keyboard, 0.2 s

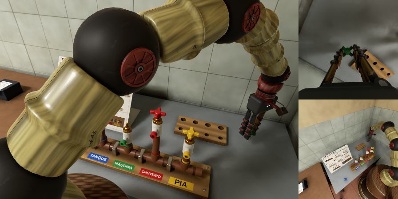R 432 560 589, 1 100 1, -92 1 -39, 35. Base. Camera 638, 1 57 82, 100 -2 0

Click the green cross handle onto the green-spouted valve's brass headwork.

> a46 r16 x35
